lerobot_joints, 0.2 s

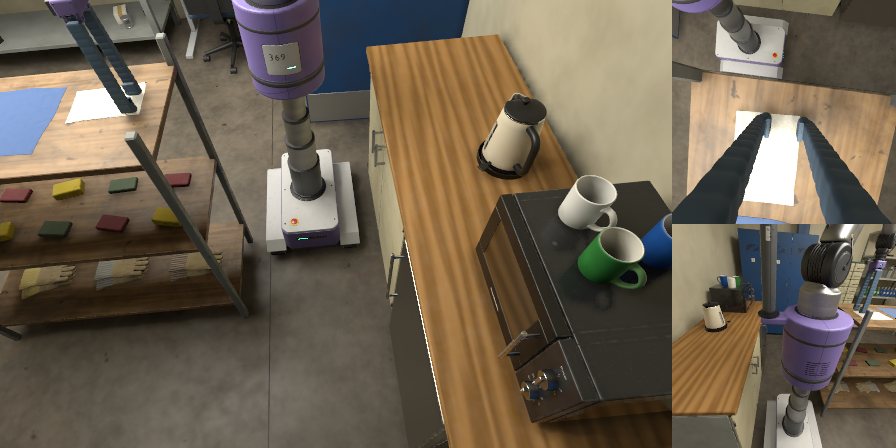R joints 52 28 120 -2 34 -140, 376 -448 1189, -3 1 -100, 100 1 -3, 54. Torso joints 440. Camera 1406 129 1933, -56 0 -83, 8 100 -5
{"j1.pos": 51.6, "j2.pos": 28.1, "j3.pos": 119.6, "j4.pos": -2.0, "j5.pos": 33.8, "j6.pos": -140.3, "grip.pos": 28, "t1.pos": 440.0}

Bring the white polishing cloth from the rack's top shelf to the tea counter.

{"j1.pos": 51.5, "j2.pos": 28.4, "j3.pos": 119.7, "j4.pos": -2.0, "j5.pos": 33.4, "j6.pos": -140.3, "grip.pos": 28, "t1.pos": 440.0}
